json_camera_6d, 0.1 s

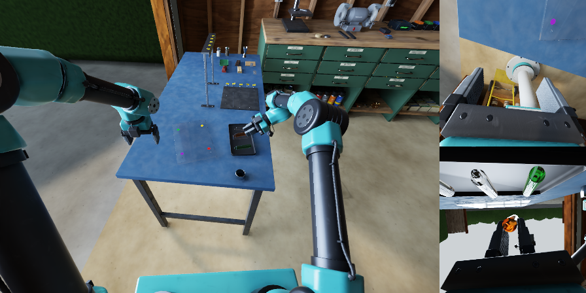R 141 -78 954, -84 47 27, 26 78 -57, 19. L -298 -27 729, 0 68 74, 100 -3 3, 94. Camera 740, 0 -68 -74
{"right": {"position": [0.141, -0.078, 0.954], "rotation": [0.480, 0.411, 0.775, 0.257, 0.779, -0.572], "gripper": 0.019}, "left": {"position": [-0.298, -0.027, 0.729], "rotation": [-0.044, -0.736, 0.676, 0.999, -0.033, 0.030], "gripper": 0.094}}

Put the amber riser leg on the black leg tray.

{"right": {"position": [0.156, -0.068, 0.974], "rotation": [0.496, 0.520, 0.696, 0.154, 0.735, -0.660], "gripper": 0.000}, "left": {"position": [-0.298, -0.028, 0.730], "rotation": [-0.044, -0.735, 0.676, 0.999, -0.033, 0.030], "gripper": 0.094}}
